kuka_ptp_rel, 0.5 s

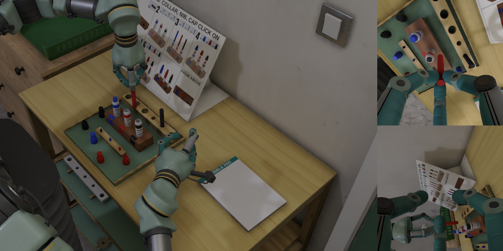R joints 21 60 -36 133 21 -35 -92, 517 -190 206, 84 52 -16, -38 35 -85, 39, tips 0 -28 146, 24 14 147, -24 14 147. L joints 96 20 -89 84 -123 114 26, 545 78 202, 1 0 -100, 100 -1 1, 8, tips 0 13 146, 9 -5 146, -10 -6 146. Torso joints 360. Base. Camera -2 -765 1065, 47 51 -72, 74 -67 1

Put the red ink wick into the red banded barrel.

R: PTP_REL {A1 0.00, A2 0.02, A3 0.00, A4 -0.04, A5 0.00, A6 0.06, A7 -0.01}
R: GRIP(39.5)
L: PTP_REL {A1 0.05, A2 1.54, A3 0.51, A4 4.19, A5 0.09, A6 0.39, A7 2.50}
L: GRIP(0.0)
